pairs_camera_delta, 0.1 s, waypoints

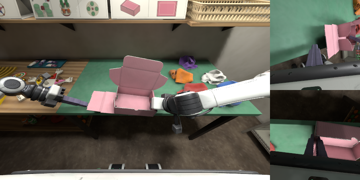R 104 89 512, -19 19 96, -98 -13 -16, 9. L -281 80 504, 63 36 69, 77 -43 -48, 0. Base. Head 0 49. Camera 1281, 0 -66 -75

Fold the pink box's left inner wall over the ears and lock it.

R: position x=+0 y=+3 z=+3 rotation rx=-0.4 ry=+0.7 rz=-0.4 grip=-9 | L: position x=+50 y=+7 z=+7 rotation rx=-0.1 ry=+0.0 rz=+0.0 grip=+40 | base forward=+0 left=+0 turn_left=+0.0 | head pan=-0.1 tilt=-0.6
